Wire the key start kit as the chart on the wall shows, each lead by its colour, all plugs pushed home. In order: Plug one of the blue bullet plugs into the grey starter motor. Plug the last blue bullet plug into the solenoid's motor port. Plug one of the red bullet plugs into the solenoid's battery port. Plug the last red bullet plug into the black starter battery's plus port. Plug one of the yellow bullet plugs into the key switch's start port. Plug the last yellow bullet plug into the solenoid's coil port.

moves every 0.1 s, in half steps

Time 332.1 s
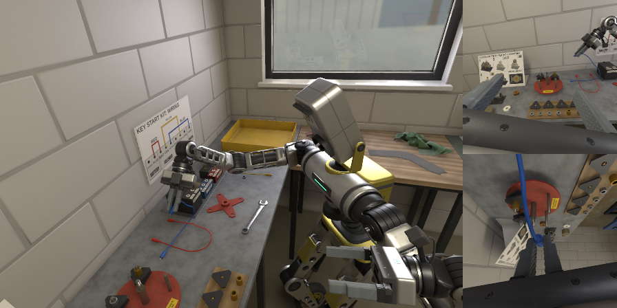C530 R436643418476568431597518483012e493649494 L537614334404512526529535589110e618674323

R479360509453484519500e497470495
R483358514448484523500
R484360523449488524500
R488364537456492527500
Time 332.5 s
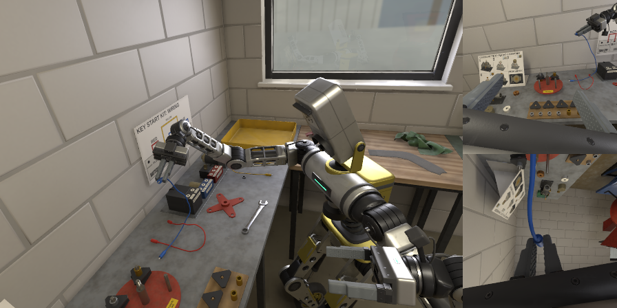C530 R433613421477535409595528487012e493643494 L537614334404512526529535589110e618674323

R513382559471496529500
R539406577485500532500
R563434588497504531500
R578456592505504530500e509522568 Le500498500
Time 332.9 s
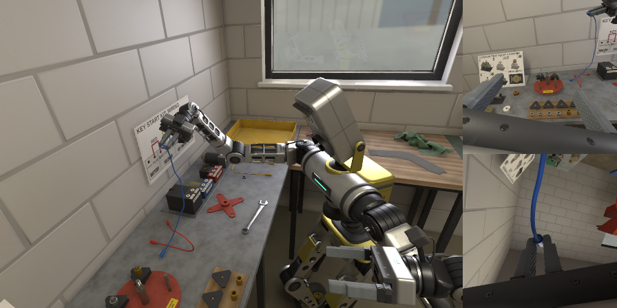C530 R440592436472516405587546482012e493642504 L537614334404512526529535589110e618674323

R588474593510506529500e515526569
R591484591512506528500
R595494589513506530500
R596500590514508532500
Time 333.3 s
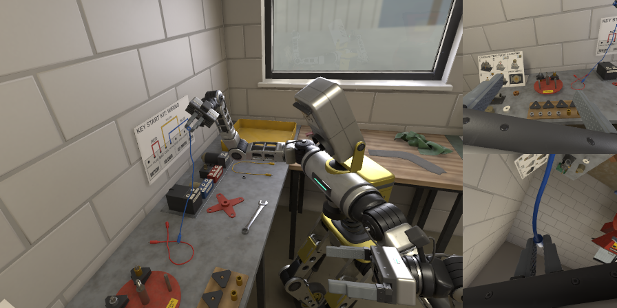C530 R459587456463516408573566482012e498647520 L537614334404512526529535589110e619674323

R596506590517510532500
R596508590519512533500e540514572
R594510591520514534500
R591514594523518535500
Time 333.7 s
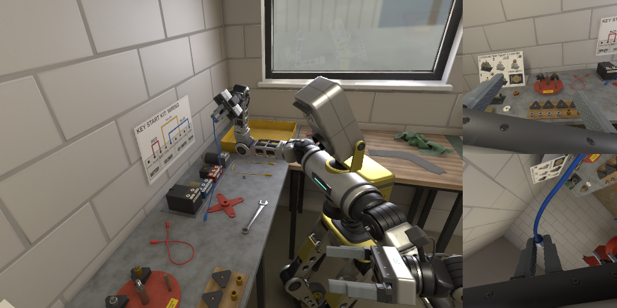C530 R479588475451516414552584485012e507650536 L537614334404512526529535589110e619674323

R587522599526524536500
R583526604530528535500
R573538610538536535500e575514566
R559550615547540531500e580520562
